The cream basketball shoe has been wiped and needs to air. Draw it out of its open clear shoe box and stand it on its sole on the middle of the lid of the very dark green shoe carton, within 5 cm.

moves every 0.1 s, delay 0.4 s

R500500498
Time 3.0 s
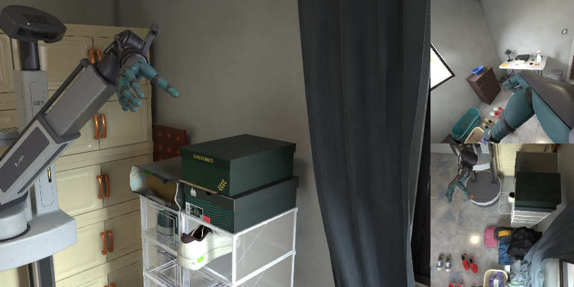C512 R467516455571557457448500414093t515490622i521603619m504605623r487605619l472601598e427508506

hold
Ri501500500r500493502l500498501
Ri502500500m501500500r500464501l501481507
Rm502500500r501442485l504457503
Rm502500500r503441464l509440481
Ri501500500r504464462l509453467
Rr503485473
Rl502495489
Rr500499494l502499494
R500503499500498500500t500504500i500497501m500496500
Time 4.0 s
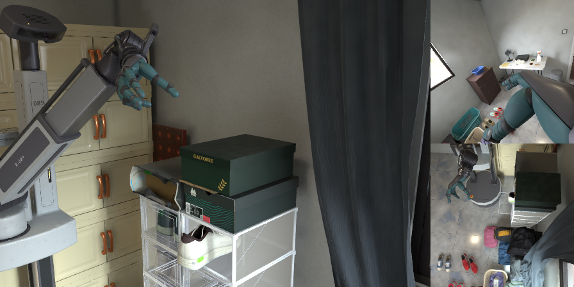C512 R467516455571556457448500414093t515490622i523603619m506605623r490539598l478545594e427508506

R501507501498495500500t500507500i500494502m500493500
R504513505496491500500t500510500i500491503m500490500
R506519508494487500500t500511500i500492502m500489500
R508526511492482500500t500510500i500491502m500490500
R510531514490478500500t500504500i500496501m500495500
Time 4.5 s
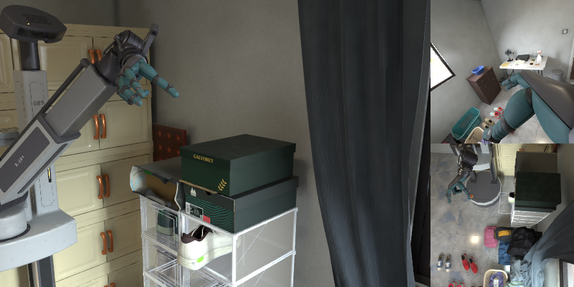C512 R467517455572556459450500413093t515492622i524602620m506603623r491532578l481533571e426510506

R511534516489476500500t500503500i500497501m500497500
R512535516489475500500i500497500m500498500
R512535516488475500500t500501500i500499500m501500500
R511535517488475500500t500509500i500495501m500493500r500499498l501499499
R511535518489475500500t499500500i500499500m500499500r500499500l500500501
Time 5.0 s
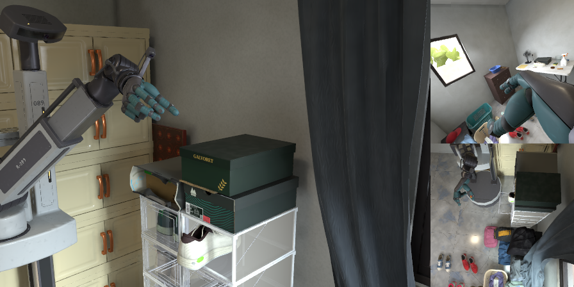C512 R472530463582552474479486403069t515505622i524590623m506589623r491532578l482533570e416530508

R511535517489475500500t500499500
R510536518488475499500i500502500m500503500
R510536518488475499500l501500500
R509537520488474499500
R508537520488474499500
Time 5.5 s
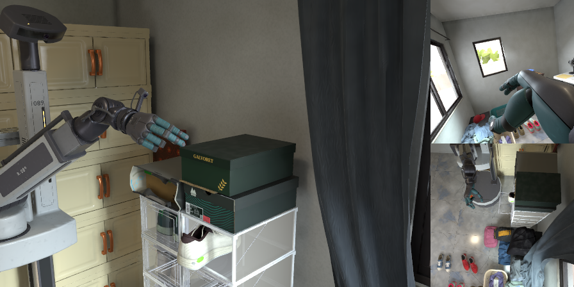C512 R479549474587549502522464409061t515510622i524586623m506585623r491531578l481532570e408552503

R506538522488475498500
R505539524487475497500
R502540526487475497500
R499542528487476497500
R496543531487476496500
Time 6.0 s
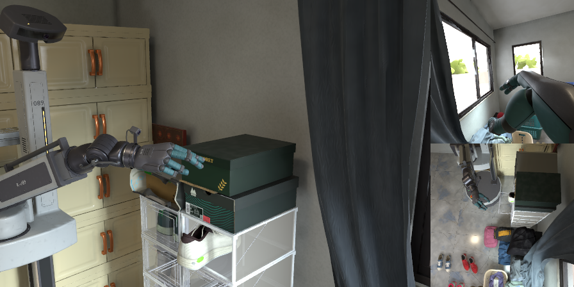C512 R484568486581552529557446438065t515508622i524588623m506588623r491531578l482532570e407572496

R493545534487475496500
R490546535487475496500
R488547536487477495500
R487547537487477495500
R485546538487478495500
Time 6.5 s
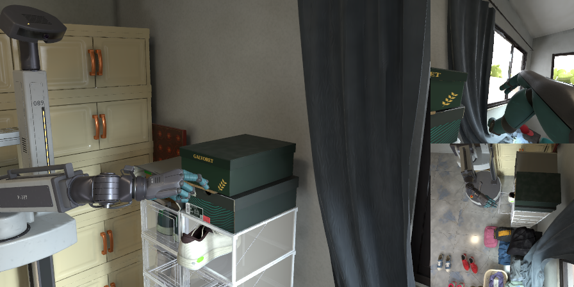C512 R483591503567557547570431482065t515508622i524588623m506588623r491531578l482532570e410590492

R484545538487479495500
R483544538487479495500
R484540534489481496500
R486535530491484497500
R489526523493487498500
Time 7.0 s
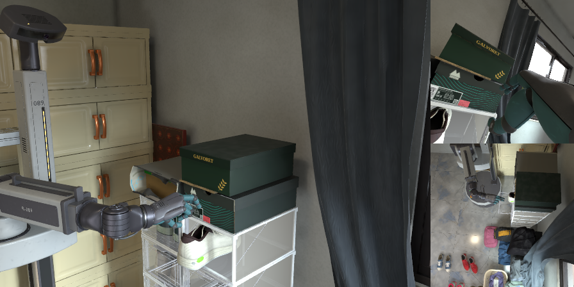C512 R476617523552564556562426527065t515508622i524588623m506588623r491531578l482532570e413608496

R492519516494491498500
R495510508496495499500
R498504503
hold
R500500498
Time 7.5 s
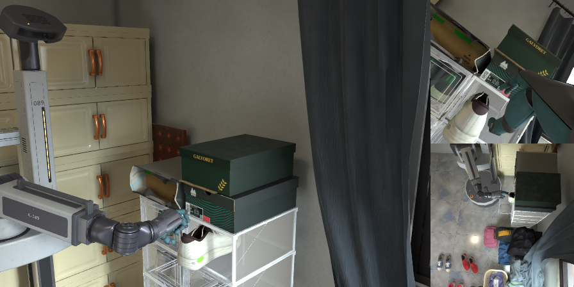C512 R468635540541571558545429555065t515508622i524588623m506588623r491531578l482532570e415618503

hold
hold
hold
R500499498
hold
hold
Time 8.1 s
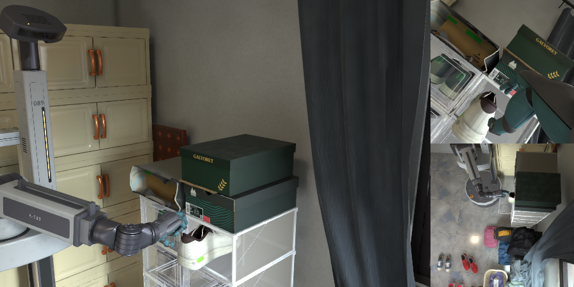C512 R467637541540572557543431558065t515508622i524588623m506588623r491531578l482532570e415618503

R500501499
R502504502
R505507506500501500500
R508513511499502500500
R509517514498503501500
R508519514497503501500
R506517511497503501500
R504516507498503501500
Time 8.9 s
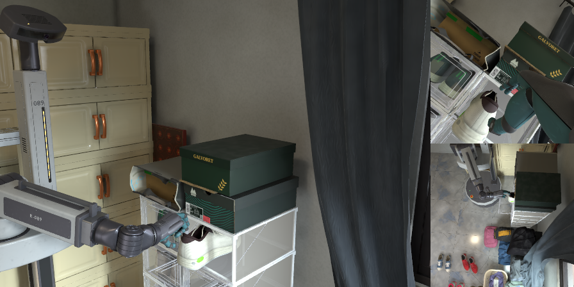C512 R470640544540572556544431557065t515508622i524588623m506588623r491531578l482532570e417620506

R503515504498503501500
R502513502
R501511500499501500500
hold
R500502499
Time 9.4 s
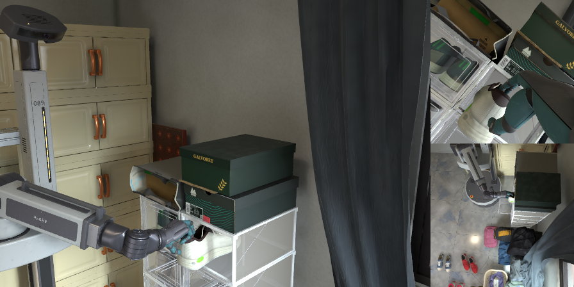C512 R473650550542576551549434558065t515508622i524588623m506588623r491531578l482532570e418626512

hold
Rt500504500m500497500
Rt500506500i500503500m500495500
Rm500495500
Rm500495500
Rm500495500
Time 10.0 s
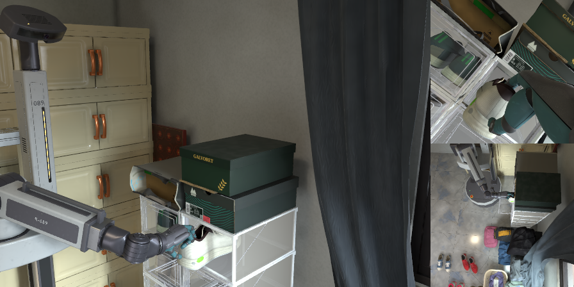C512 R473653550542576549549435558064t515508622i524588623m506587623r491531578l482532570e418628513

Rm500495500
Rt500501500m500495500
Rm500494500
Rt500502500m500494500
Rm500494500
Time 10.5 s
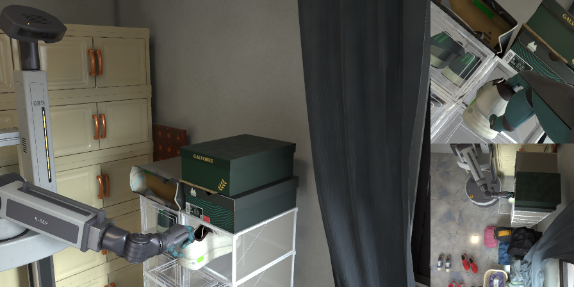C512 R473653550542576549549435558056t515514622i524590623m506579623r491531578l482532570e418628513

Rt500502500m500494500
Rm500494500
Rt500502500m500494500
Rm500499500
Rt500502500
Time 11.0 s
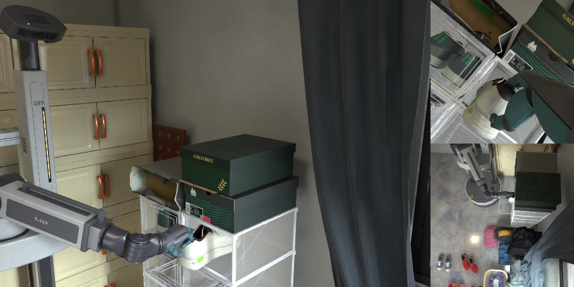C512 R473653550542576549549435558049t515516622i524590623m506569623r491531578l482532570e418628513

Rt500502500
Rt500503500
Rt500504500
Rt500503499i500498500m500497499
Rt500511497i499494501m500492497r500499497l501500498
Rt501519495i499490501m499489496r500499496l502499496
Rt502521494i499491501m499489496r500499496
Rt502521494i500493500m499490497r500499496l502500496
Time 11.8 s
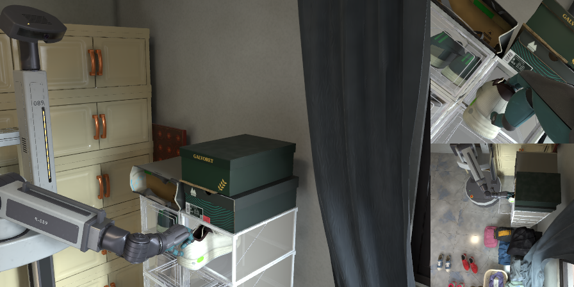C512 R473653550542576549549435558044t515519622i524590623m506567623r491531578l482532570e418628513

R500499498500501500500t502521494r500499496l502499496
Rt502519494i500495500m500492497r500499496l501499496
Rt501513497m500492498r500499496l501499496
Rt500509498m500494499r500499496l500500497
Rt500508498i500498500m500496499r500499496l500500497
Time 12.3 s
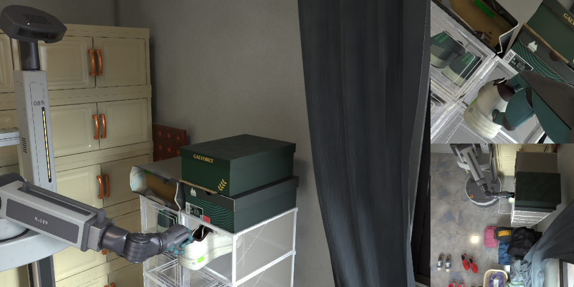C512 R473653550542577548550436559027t516528620i523580624m506560621r491529573l483531564e418628513

R500499498t500510498i500498500m500495499r500499496
R498499493501499500500t500512497m499494498r500500496l500501498
R496498487t500514496i500497499m499492497
R493497482500499500500t501516495i500496500m499490496r500500497
R492496479499499501500t502517494r500500497
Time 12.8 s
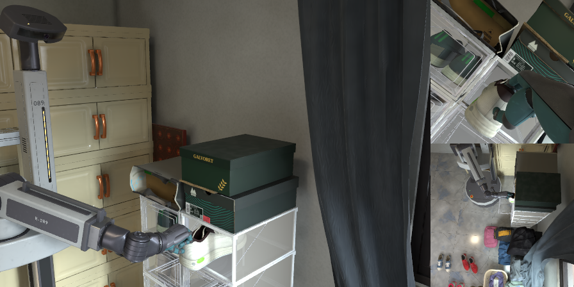C512 R473653550542577548550436559025t516528621i523579624m507559622r492528568l483530559e417627513

R489494473499499501500
R486492466499498501500i501496499m499493497r500501498
R482491459498498501500t500517494
R479492455499499501500
R478496452502501498500
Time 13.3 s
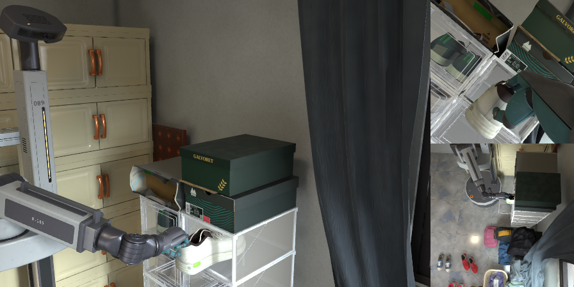C512 R469652541539579547550439561024t517528621i522578624m506556622r492528565l483531557e416625506

R477500451504502496500
R476503452504503496500
R475503454503504496500
R474500455502505497500t499516495r500500498
R475495457502505498500
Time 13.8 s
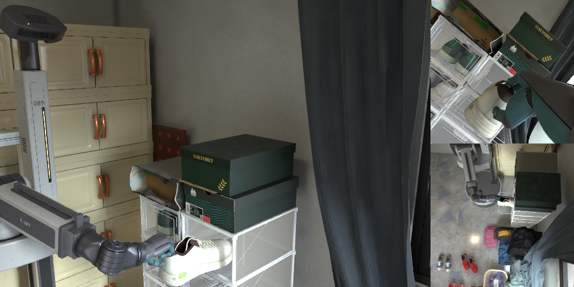C512 R458650517539580547551439561022t517529621i523576623m506557622r492529565l483531557e407623487

R480489462501505499500
R486483468501505499500
R493475475501504498500
R498467479502505497500
R503459483502505497500
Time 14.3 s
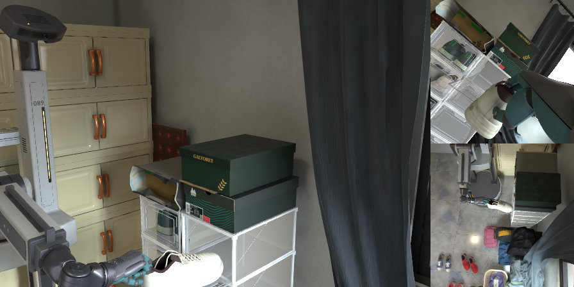C512 R446649494545577545554437555022t516529621i523576623m506557622r492528564l483531557e394623471

R506453486502506497500
R507449490502506496500
R506449493502505496500
R505448495502504496500
R503449496502504496500t499516494
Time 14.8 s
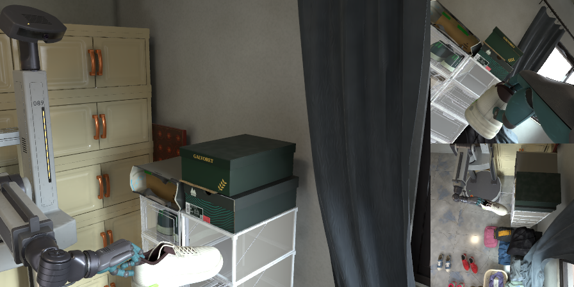C512 R446630484550576541558435550022t516529621i523576623m506557622r492528564l483531557e390609465

R502448497503504496500
R501448498503503496500
R500448500502502496500
R500448502502502496500
R500448504502502496500
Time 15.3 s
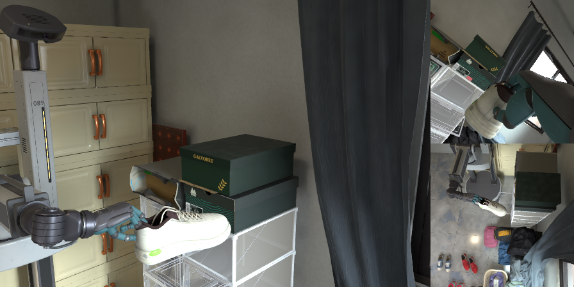C512 R448602482556574538560433544022t515529621i523576623m506557622r492528564l483531557e389589466

R501450506502501496500
R504452510503500496500
R507454515503499496500
R511460520502498497500
R514467525501497498500
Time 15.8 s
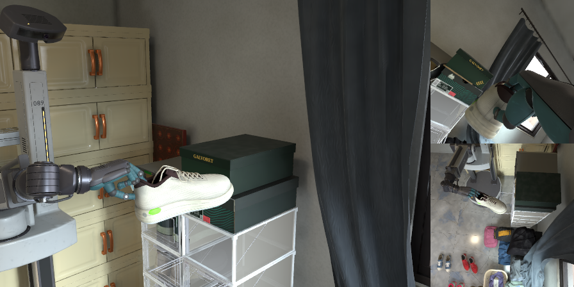C512 R448575484560571537559430541022t515529621i523576623m506557622r492528564l483531557e389568468

R519474532500496499500
R522479537500495500500
R525483540500495500500
R526486540500495500500
R527489540500495501500
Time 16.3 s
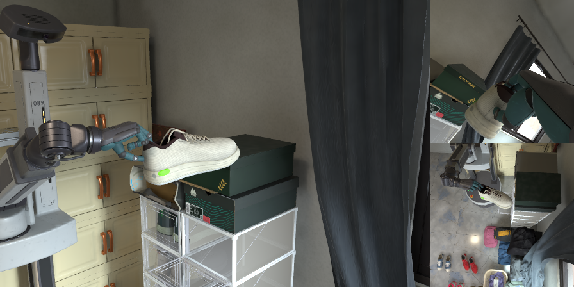C512 R455555497558571540557429543022t515529621i523576623m506557622r492528564l483531557e396552476

R528491541500494501500
R528492541499494501500
R529493541499494501500
R529494540499495501500
R529495539499495501500
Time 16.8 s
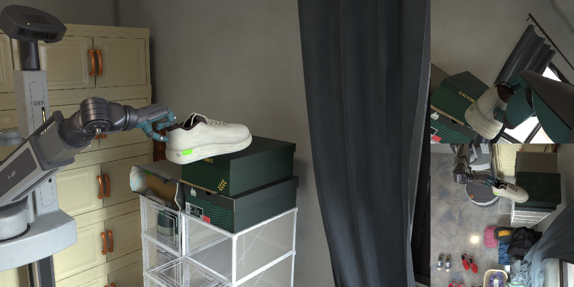C512 R469549520551574543555433550022t515529621i523576623m506557622r492528564l483531557e412543491

R529495540499495501500
R529495539498495502500
R526496535498495502500
R522496529499496501500
R516497520500497500500
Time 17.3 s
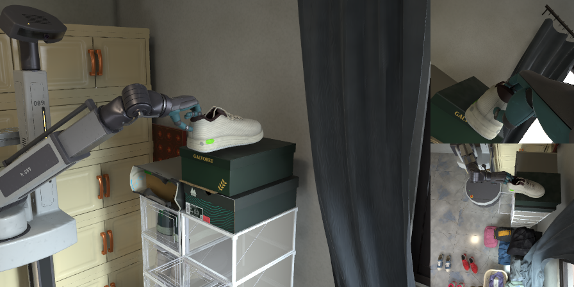C512 R484546543542579545553439558022t515529621i523576623m506557622r492528564l483531557e431537507

R511498513
R506499506501500499500t500515495m500494497
R502499501501500499500
hold
R499499497502500498500t501519494i500494499m500490497
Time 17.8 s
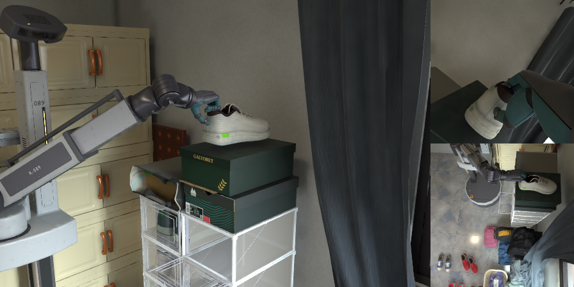C512 R495545558535582544552443564022t515529621i523576623m506557622r492528564l483531557e445533518

hold
hold
R498503498503499497500
R497507497504498496500
R497510497504498497500
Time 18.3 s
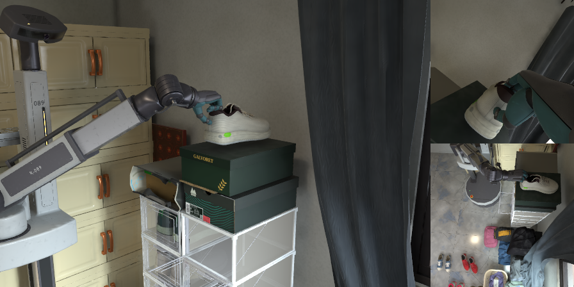C512 R495545558536582545552443563020t515529621i523574622m507556622r492528564l483531557e445533519

R498510498
R499510498
R499508498
R499504498
hold
